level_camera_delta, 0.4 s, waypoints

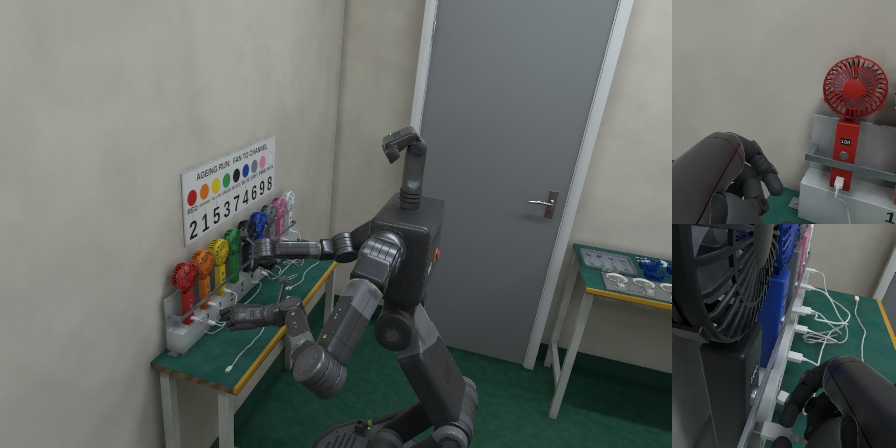R -255 933 1738, -43 88 23, 42 -3 91, 2, tips 18 34 106, 19 57 108, 7 45 63, -10 43 57, -22 42 51. L -258 862 1284, -50 67 55, 86 34 38, 12, tips 18 -28 107, 17 -66 108, 6 -44 74, -10 -40 66, -22 -39 60. Base. Camera 1023, 3 38 92, 100 -7 0

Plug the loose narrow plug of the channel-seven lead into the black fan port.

R497500501500500500498t501510495i501490494m500500500r500500500l500500500 L500500500500500500500t500500500i500500500m500500500r500500500l500500499 B500500500
